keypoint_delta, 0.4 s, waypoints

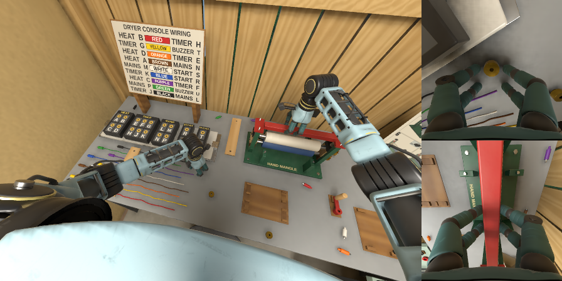R 343 539 412, 1 100 0, 24 0 97, 21, tips 19 -19 130, 19 18 131, -19 19 130, -19 -19 130. L -68 732 315, 0 100 0, 72 0 -70, 35, tips 18 26 131, 19 -26 131, -19 -26 131, -19 26 131. Base. Camera 1549, 0 84 55, 100 0 0

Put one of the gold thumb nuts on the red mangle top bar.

R499499500505500514498499485t500523491i500462477m500464478r500536478 L499500500493501507508501493t500494500i500506500m500505500r500495500 B500500500
